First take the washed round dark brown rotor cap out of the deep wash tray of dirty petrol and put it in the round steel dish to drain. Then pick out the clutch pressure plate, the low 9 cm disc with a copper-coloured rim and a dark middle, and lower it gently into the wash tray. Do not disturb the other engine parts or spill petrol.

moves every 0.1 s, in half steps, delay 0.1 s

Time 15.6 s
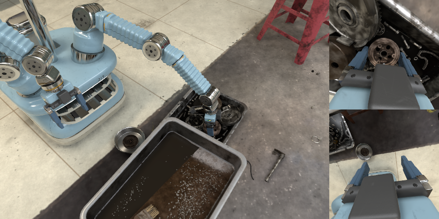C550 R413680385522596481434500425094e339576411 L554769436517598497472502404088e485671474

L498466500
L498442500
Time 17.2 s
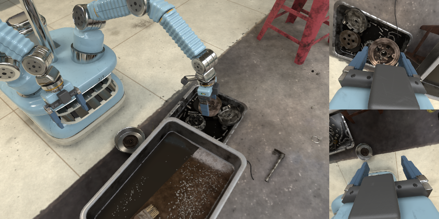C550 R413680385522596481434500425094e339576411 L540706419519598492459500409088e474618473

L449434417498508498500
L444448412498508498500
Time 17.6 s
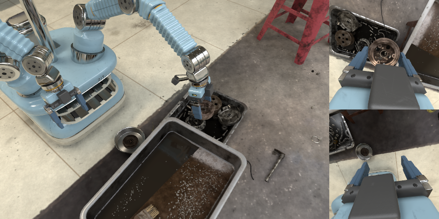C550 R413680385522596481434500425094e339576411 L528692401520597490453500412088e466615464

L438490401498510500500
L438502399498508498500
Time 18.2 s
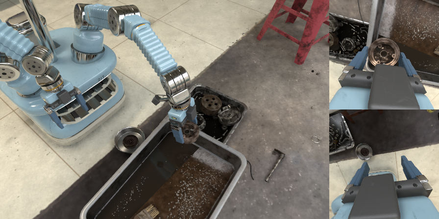C550 R413680385522596481434500425094e339576411 L511694372520597487445500416088e457631447

L472580454498508498500
L486570477498506500500
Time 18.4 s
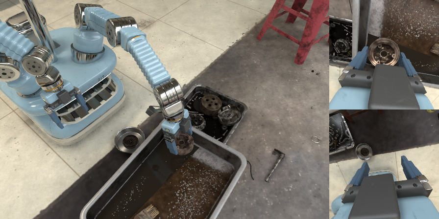C550 R413680385522596481434500425094e339576411 L508699367520597486443500418088e456635444

L493550493
L500524500
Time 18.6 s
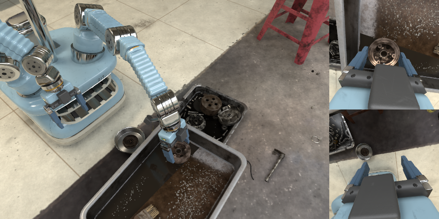C550 R413680385522596481434500425094e339576411 L506707364520597485441500419088e455641442

hold
hold
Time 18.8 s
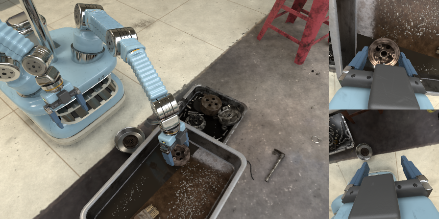C550 R413680385522596481434500425094e339576411 L506709364520597485441500419088e455642442

L500500502
hold
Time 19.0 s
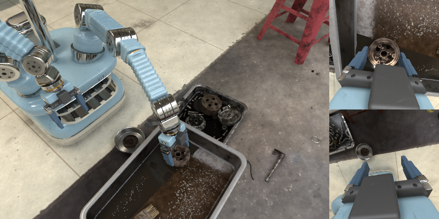C550 R413680385522596481434500425094e339576411 L506709364520597485441500419088e455642442

L500506502
L500514502
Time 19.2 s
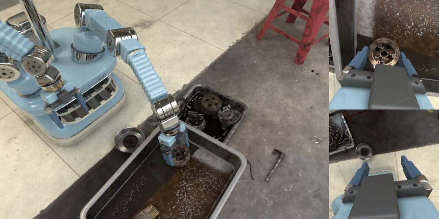C550 R413680385522596481434500425094e339576411 L506710364520597485441500419088e455642442

L499522504
L500522502
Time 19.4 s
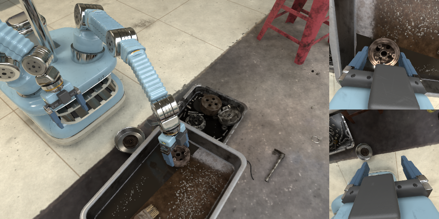C550 R413680385522596481434500425094e339576411 L506711364520597485441500419088e455642442

L500520502
L500516500
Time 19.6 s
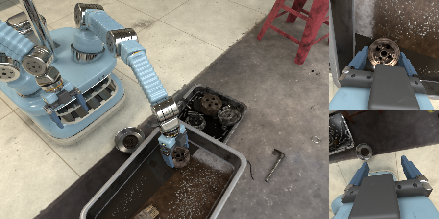C550 R413680385522596481434500425094e339576411 L506713364520597485441500419088e456643442

L500514502
L500510502
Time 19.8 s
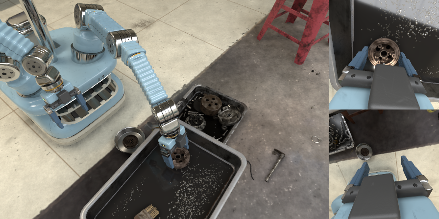C550 R413680385522596481434500425094e339576411 L506715364520597485441500419088e456644442

L500506502
hold
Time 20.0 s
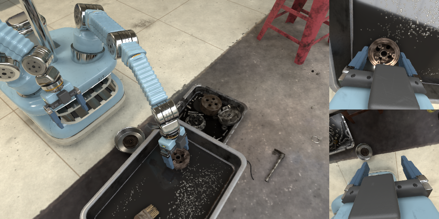C550 R413680385522596481434500425094e339576411 L506716364520597485441500419088e456644442

hold
L500502502500500500510
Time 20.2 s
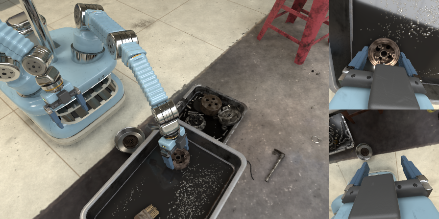C550 R413680385522596481434500425094e339576411 L506716364520597485441500419088e456644442

hold
hold
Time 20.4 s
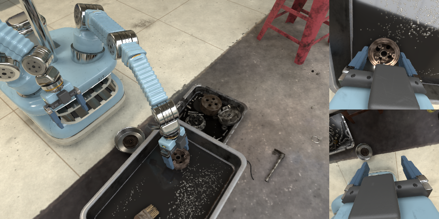C550 R413680385522596481434500425094e339576411 L506716364520597485441500419094e456644442

hold
L498498500
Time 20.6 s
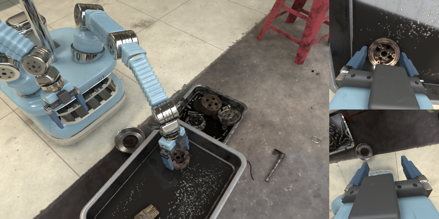C550 R413680385522596481434500425094e339576411 L506716364520597485441500419094e456644442

L498486500
L498472502
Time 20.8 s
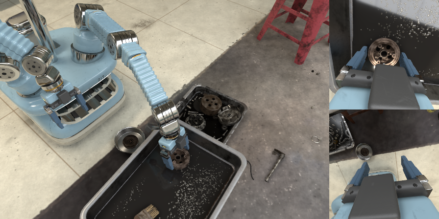C550 R413680385522596481434500425094e339576411 L506716364520597485441500419094e456644442

L497454506
L494440509
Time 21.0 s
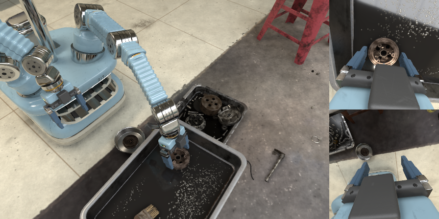C550 R413680385522596481434500425094e339576411 L506713364520597485441500419094e455641442

L491420517
L485408524
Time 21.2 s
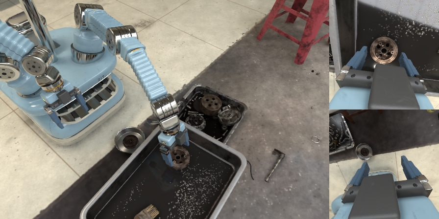C550 R413680385522596481434500425094e339576411 L505707365520597485441500419094e455635444

L477402536e494400540
L471406543e493400548
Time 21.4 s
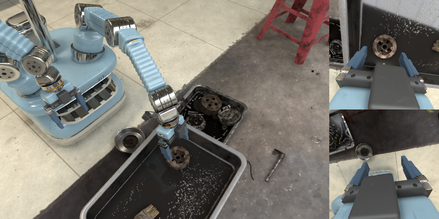C550 R413680385522596481434500425094e339576411 L504697368520597485441500419094e454625447

L468416549
L469430547
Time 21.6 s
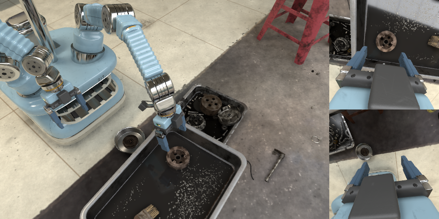C550 R413680385522596481434500425094e339576411 L501688372520597485441500419094e453615453

L474450540
L482466529
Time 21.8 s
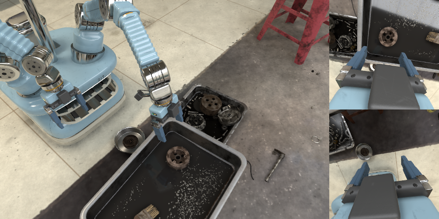C550 R413680385522596481434500425094e339576411 L498682376520597484441499419094e452608457

L491486515
L497494506
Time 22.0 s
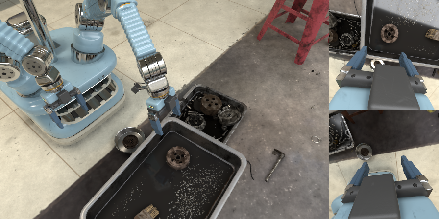C550 R413680385522596481434500425094e339576411 L497679379520597485441499419094e451606459

hold
hold
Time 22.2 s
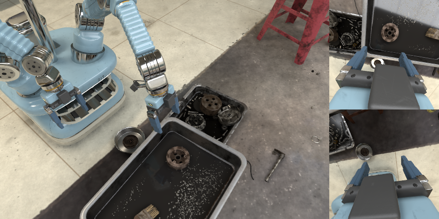C550 R413680385522596481434500425094e339576411 L496679379520597485441500419094e451606459

hold
hold
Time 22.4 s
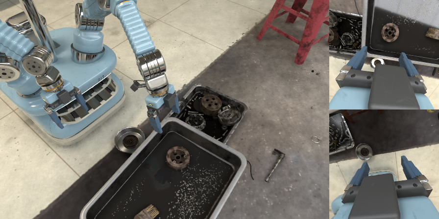C550 R413680385522596481434500425094e339576411 L496679379520597485441500419094e451606459

hold
hold
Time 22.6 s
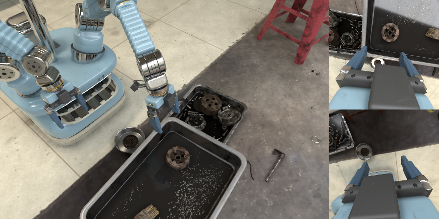C550 R413680385522596481434500425094e339576411 L496679379520597485441500419094e451606459

hold
hold
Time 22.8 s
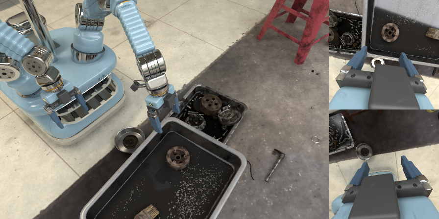C550 R413680385522596481434500425094e339576411 L496679379520597485441500419094e451606459

hold
hold
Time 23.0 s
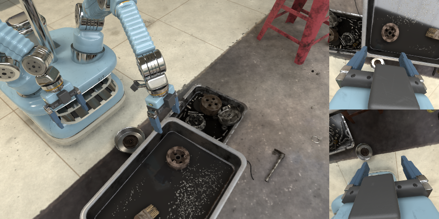C550 R413680385522596481434500425094e339576411 L496679379520597485441500419094e451606459

hold
hold
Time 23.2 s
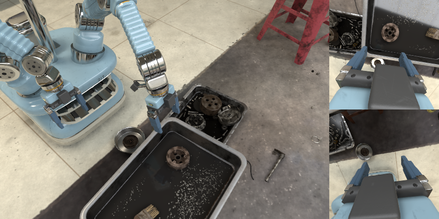C550 R413680385522596481434500425094e339576411 L496679379520597485441500419094e451606459

hold
hold
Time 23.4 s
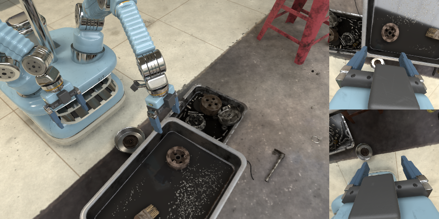C550 R413680385522596481434500425094e339576411 L496679379520597485441500419094e451606459

hold
hold
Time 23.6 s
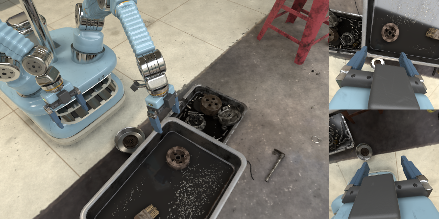C550 R413680385522596481434500425094e339576411 L496679379520597485441500419094e451606459

done
